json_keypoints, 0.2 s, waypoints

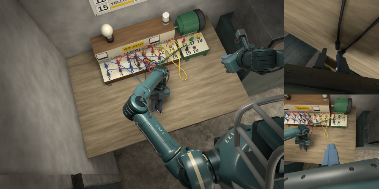R 400 -41 1260, 53 8 -84, 26 -96 8, 0. L 396 244 892, -63 33 -71, -8 -93 -37, 28. Base. Camera 80 329 2051, 34 -3 -94, -30 -95 -8
{"right": {"points": [336.3, -50.3, 1361.1, 397.8, -31.3, 1259.3, 403.0, -50.5, 1260.8]}, "left": {"points": [470.8, 204.1, 976.4, 393.8, 221.8, 882.9, 397.4, 266.1, 900.6]}, "base": [0.0, 0.0, 0.000]}

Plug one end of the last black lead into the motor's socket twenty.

{"right": {"points": [336.3, -50.4, 1361.0, 397.8, -31.3, 1259.2, 403.0, -50.6, 1260.7]}, "left": {"points": [469.3, 193.9, 976.7, 392.8, 211.0, 882.8, 396.5, 255.6, 900.2]}, "base": [-0.2, 0.2, 0.000]}
